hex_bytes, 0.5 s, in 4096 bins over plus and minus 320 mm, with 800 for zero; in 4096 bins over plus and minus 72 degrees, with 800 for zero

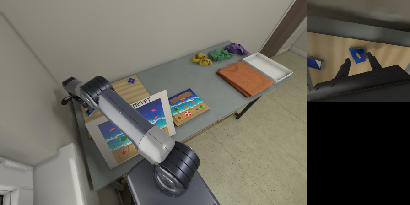R -435 738 510, 1 100 1, -81 0 58, 53. Base. Head -29 53. Camera 1590, 0 80 60, 100 0 0

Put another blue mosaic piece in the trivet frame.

8017F6851800800800840800800800800800
